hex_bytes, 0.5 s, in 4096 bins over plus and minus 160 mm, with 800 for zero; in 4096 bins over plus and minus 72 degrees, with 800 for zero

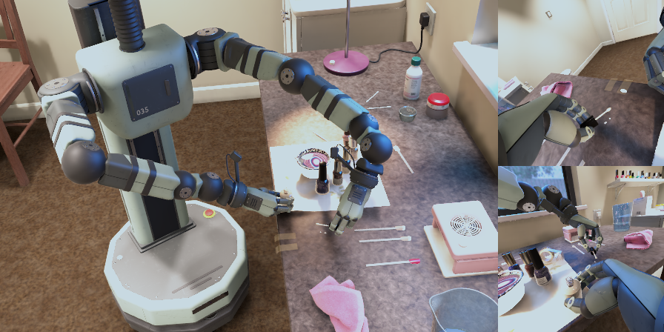R 20 925 977, 62 53 58, 68 1 -74, 22, tips 13 20 105, 20 56 106, 5 55 105, -9 36 47. L 137 920 872, -26 96 9, 34 1 94, 11, tips 13 -29 104, 20 -52 105, 5 -52 105, -9 -36 47. Camera 955, -5 64 77, 100 8 0

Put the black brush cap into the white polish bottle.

89B8037A38177FE7F3E798008008008008008008008008008008008009AF8A067E88866C8EFFFF800800800800800800800800800800800800
